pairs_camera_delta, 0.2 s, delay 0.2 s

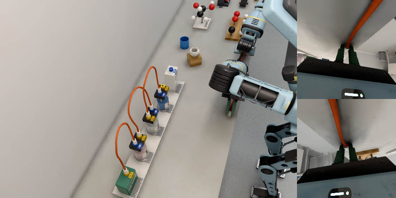R 587 -281 1567, 33 2 94, -92 -22 33, 15. L 415 68 1304, -15 96 22, 92 21 -33, 15. Base. Camera 1103, -12 -64 -76

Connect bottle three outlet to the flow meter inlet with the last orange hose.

R: position x=-3 y=-8 z=-9 rotation rx=-1.4 ry=-0.3 rz=+0.5 grip=-15 | L: position x=-5 y=-9 z=-11 rotation rx=+1.5 ry=+0.1 rz=-0.3 grip=-15 | base forward=+0 left=+0 turn_left=+0.0
